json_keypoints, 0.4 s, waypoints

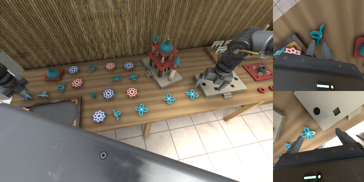R 601 -241 87, 0 0 -100, 5 -100 0, 110. L 276 724 33, -1 0 -100, 97 -23 0, 24. Base. Head 17 57. Camera 117 21 643, 51 16 -84, 30 -96 0
{"right": {"points": [600.8, -240.7, 207.2, 597.4, -175.8, 87.2, 604.1, -305.6, 87.2]}, "left": {"points": [276.4, 724.5, 152.8, 297.3, 719.0, 32.7, 254.4, 728.9, 32.9]}, "base": [0.0, 0.0, 0.000], "head": [0.300, 1.002]}

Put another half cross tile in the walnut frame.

{"right": {"points": [600.9, -240.7, 207.1, 597.5, -175.8, 87.1, 604.2, -305.6, 87.1]}, "left": {"points": [274.6, 723.9, 143.1, 295.7, 719.2, 23.0, 252.7, 728.5, 23.1]}, "head": [0.300, 1.000]}
